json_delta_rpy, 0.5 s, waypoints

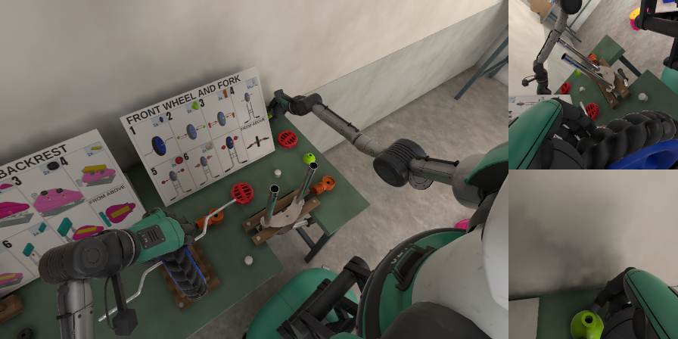R 693 -306 19, 28 38 -88, 80 -61 0, 19, tips 15 22 124, 15 68 125, 6 44 71, -10 41 63, -21 39 56. L 411 255 229, 17 -2 -98, 12 99 0, 44, tips 17 -17 125, 21 -76 126, 3 -76 126, -13 -75 122, -28 -71 109. Base. Camera 193 259 804, 38 -39 -84, -65 -75 5

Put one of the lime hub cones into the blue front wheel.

{"right": {"position": {"x": -0.5, "y": -0.1, "z": 21.9}, "rotation": {"roll": 0.0, "pitch": -0.1, "yaw": 0.0}, "grip": 0.05, "thumb": {"thumb_x": 1.0, "thumb_y": 5.1, "thumb_z": -1.0}, "index": {"index_x": 1.0, "index_y": -6.0, "index_z": -1.0}, "middle": {"middle_x": 0.1, "middle_y": 0.0, "middle_z": -5.0}, "ring": {"ring_x": -0.9, "ring_y": 0.9, "ring_z": -3.9}, "little": {"little_x": 0.0, "little_y": 0.4, "little_z": -2.8}}, "left": {"position": {"x": -1.0, "y": -0.3, "z": 63.8}, "rotation": {"roll": -0.2, "pitch": -0.2, "yaw": 0.1}, "grip": 0.30, "thumb": {"thumb_x": 1.6, "thumb_y": -46.0, "thumb_z": -18.0}, "index": {"index_x": -0.5, "index_y": 28.0, "index_z": -8.0}, "middle": {"middle_x": 0.6, "middle_y": 15.3, "middle_z": -4.3}, "ring": {"ring_x": 0.5, "ring_y": 7.0, "ring_z": -1.5}, "little": {"little_x": 0.1, "little_y": 0.2, "little_z": 0.0}}}
